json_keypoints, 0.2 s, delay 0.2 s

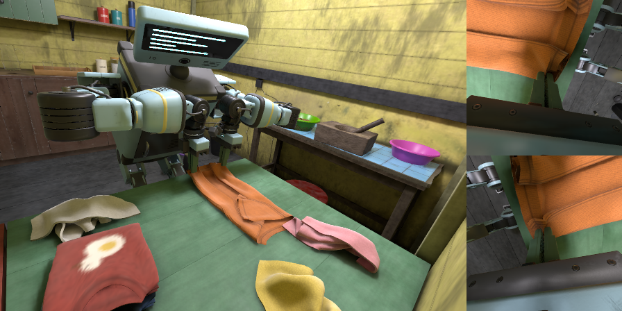R 365 -58 833, -3 5 -100, 100 0 -3, 4. L 375 66 833, -2 -5 -100, -100 1 2, 2. Base. Camera 945 -435 1203, -66 63 -41, 65 75 12
{"right": {"points": [368.4, -63.6, 953.1, 353.6, -57.9, 833.6, 377.2, -58.0, 833.0]}, "left": {"points": [376.9, 72.0, 953.1, 363.6, 66.3, 833.5, 386.0, 66.1, 833.1]}, "base": [0.0, 0.0, 0.000]}

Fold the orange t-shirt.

{"right": {"points": [397.2, -64.8, 996.5, 378.7, -57.4, 877.5, 404.0, -57.5, 876.2]}, "left": {"points": [402.8, 74.3, 996.3, 385.5, 67.4, 877.1, 409.1, 67.3, 876.1]}}
